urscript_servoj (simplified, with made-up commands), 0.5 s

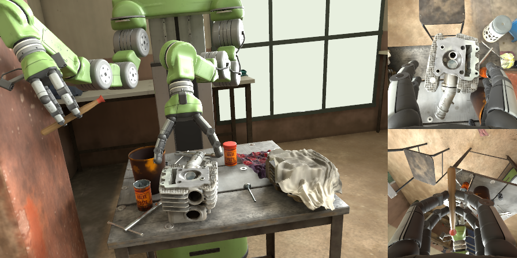R joints 22 49 38 42 104 -161 -125, 669 -311 259, 28 40 -87, -92 -13 -36, 7, tips 18 -12 146, 18 11 146, -18 11 146, -18 -12 145. L joints -27 25 71 12 20 -100 143, 671 -57 130, 44 -3 -90, -8 -100 0, 126, tips 18 74 147, 18 -74 147, -18 -74 146, -18 74 147. Torso joints 515. Base. Camera 1329 -97 398, -95 9 -29, 12 99 -9
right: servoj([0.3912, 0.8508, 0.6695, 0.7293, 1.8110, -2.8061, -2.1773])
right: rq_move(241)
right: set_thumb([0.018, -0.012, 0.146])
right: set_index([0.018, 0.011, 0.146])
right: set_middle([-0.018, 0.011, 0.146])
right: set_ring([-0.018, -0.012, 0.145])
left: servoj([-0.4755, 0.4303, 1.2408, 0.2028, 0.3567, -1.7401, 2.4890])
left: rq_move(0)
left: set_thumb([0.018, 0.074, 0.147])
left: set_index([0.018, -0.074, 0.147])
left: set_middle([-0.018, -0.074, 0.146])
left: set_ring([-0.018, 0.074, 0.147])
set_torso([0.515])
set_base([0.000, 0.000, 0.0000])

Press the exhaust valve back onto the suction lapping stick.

right: servoj([0.3916, 0.8514, 0.6993, 0.6929, 1.7948, -2.7898, -2.1958])
right: rq_move(255)
right: set_thumb([0.018, 0.013, 0.132])
right: set_index([0.019, -0.025, 0.123])
right: set_middle([-0.017, -0.023, 0.124])
right: set_ring([-0.017, 0.023, 0.124])
left: servoj([-0.4003, 0.4434, 1.2478, 0.2312, 0.4558, -1.8657, 2.4728])
left: rq_move(52)
left: set_thumb([0.018, 0.058, 0.147])
left: set_index([0.018, -0.055, 0.147])
left: set_middle([-0.018, -0.055, 0.147])
left: set_ring([-0.018, 0.055, 0.147])
set_torso([0.511])
set_base([0.000, 0.000, 0.0004])
